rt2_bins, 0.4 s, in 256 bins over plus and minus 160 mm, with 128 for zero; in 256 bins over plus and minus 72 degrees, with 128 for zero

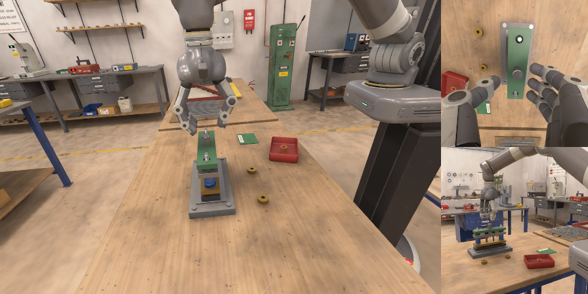R 679 311 1067, 1 0 -100, 99 15 1, 52, tips 0 -39 176, 30 36 178, 0 36 178, -30 37 178. Camera 591 803 1261, 10 -87 -48, -99 -8 -7

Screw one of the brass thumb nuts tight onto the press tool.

0 75 101 116 128 128 128 182 128 130 128 128 127 128 128 127 128 128 127 128
